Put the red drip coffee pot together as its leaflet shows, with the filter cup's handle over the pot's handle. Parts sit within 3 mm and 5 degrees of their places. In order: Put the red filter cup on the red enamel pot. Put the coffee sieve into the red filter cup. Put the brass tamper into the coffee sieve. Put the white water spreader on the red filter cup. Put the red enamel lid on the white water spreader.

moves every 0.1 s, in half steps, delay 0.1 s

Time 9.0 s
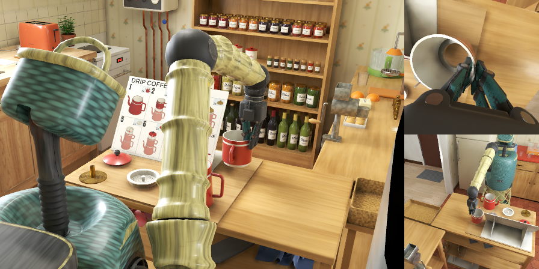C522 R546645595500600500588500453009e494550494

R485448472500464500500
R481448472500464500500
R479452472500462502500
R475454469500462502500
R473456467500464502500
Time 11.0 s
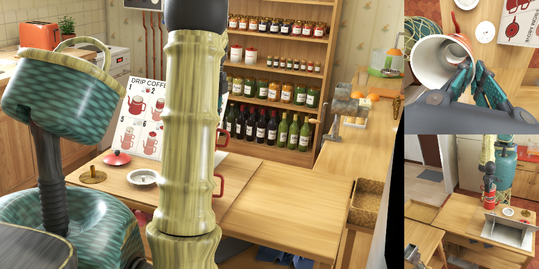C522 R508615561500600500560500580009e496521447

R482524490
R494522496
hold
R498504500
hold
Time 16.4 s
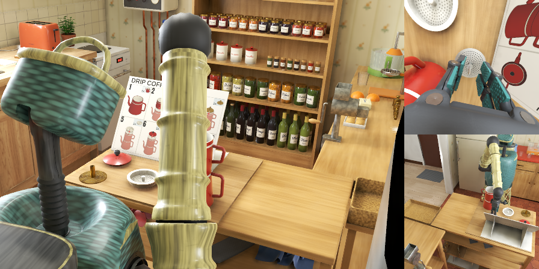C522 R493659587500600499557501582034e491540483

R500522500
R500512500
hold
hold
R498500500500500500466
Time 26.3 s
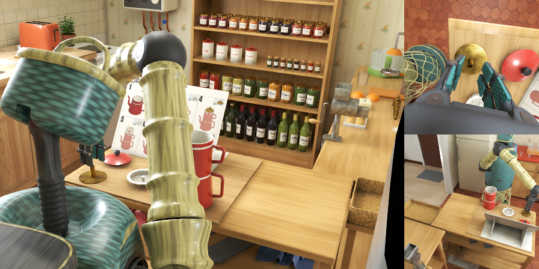C522 R412661583500600500557500582040e477552495

R498538498
R500534498
R502526500
R502514500
R500504500
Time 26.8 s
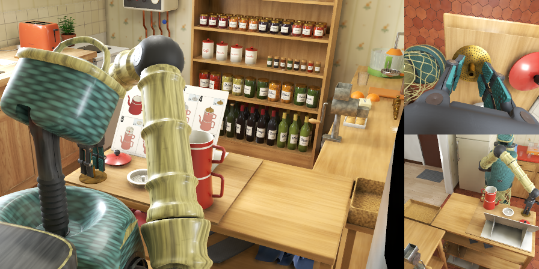C522 R412670583500600500557500582040e476554498

hold
R500500500500500500467
R500500500
hold
hold
hold
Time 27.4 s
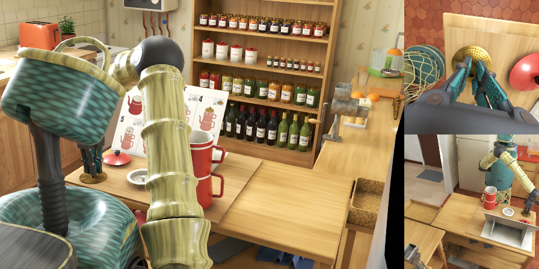C522 R412670583500600500557500582011e476555498

hold
hold
R500498500500500500504
hold
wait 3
R502482498
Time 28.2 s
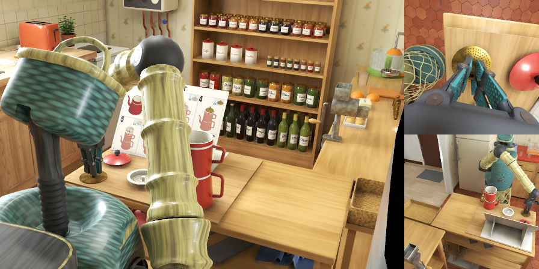C522 R412670583500600500557500582010e476555498

R506464496
R520442492
R534430487
R548420481
R559416475
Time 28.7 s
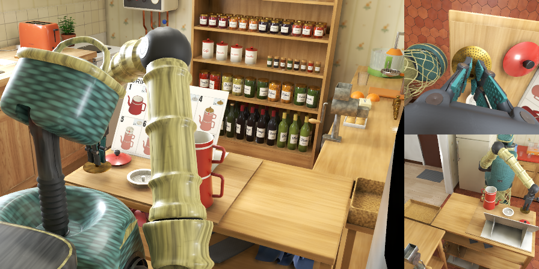C522 R417657581500600500557500582010e480549493

R565418473
R569422471e561462453
R571426472e563464451
R575426472e561466449
R577428470e559468447
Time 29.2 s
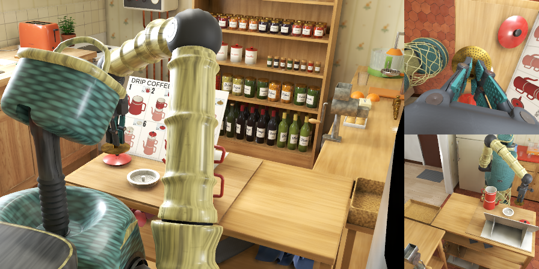C522 R436635574500600500557500582010e495537479

R579432468e559472445
R581438468e559476445
R583440468e561478445
R585444466
R589448466
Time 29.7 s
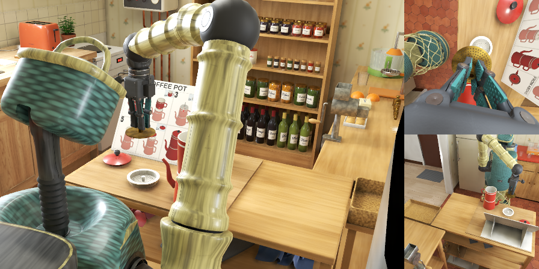C522 R457618565500600500557500582010e512530464

R591454464
R593458464
R593466462
R593476464
R583490468e559506457
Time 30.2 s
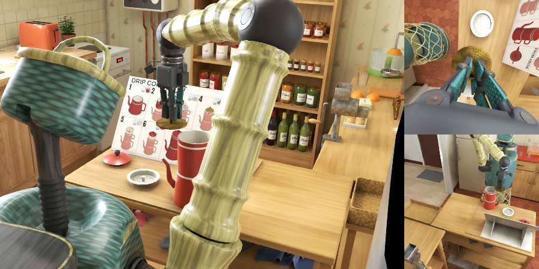C522 R482607556500600500557500582010e529527448

R571502474
R552516481
R534524487
R518526492
R506522496
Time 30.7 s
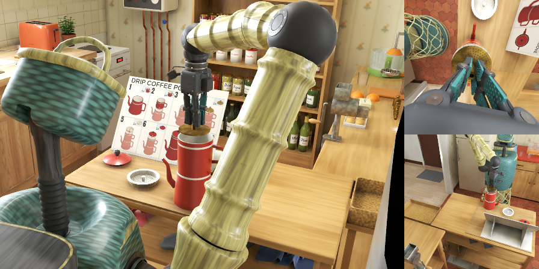C522 R498610550500600500557500582010e541528440

R500510500
R498502500
hold
hold
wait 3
R498506500
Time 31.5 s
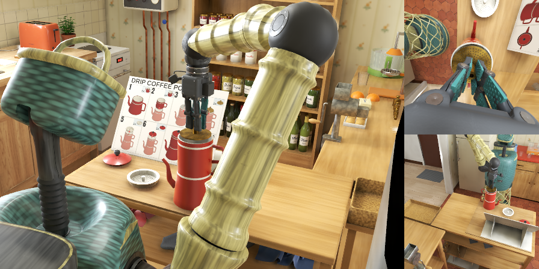C522 R498612549501600500558500582010e541528440

R498514500
R498522502
R500526500
R500528500
R500530500
